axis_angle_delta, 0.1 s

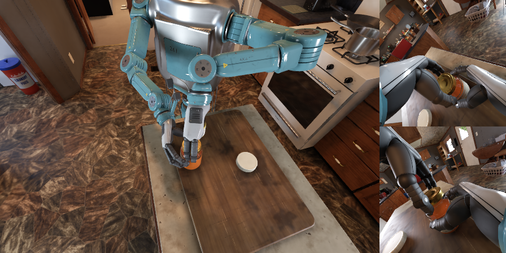R 561 280 74, 0 94 -34, 100 0 0, 63, tips 15 8 125, 20 85 125, 4 86 125. L 562 279 125, 0 0 -100, -91 -42 1, 75, tips 16 -2 124, 21 -92 125, 4 -91 125. Camera 818 404 576, -55 -28 -79, -48 88 2

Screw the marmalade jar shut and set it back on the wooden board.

right position: 0.0 0.0 0.0; rotation: -0.20 0.98 -0.01 0.1; gripper: 4.8; thumb: 0.3 3.9 -0.8; index: -0.1 -2.7 -0.4; middle: 0.0 -1.2 -0.2
left position: 0.2 0.0 0.0; rotation: 0.00 0.00 1.00 26.5; index: 0.0 0.0 0.0; middle: 0.0 0.0 0.0
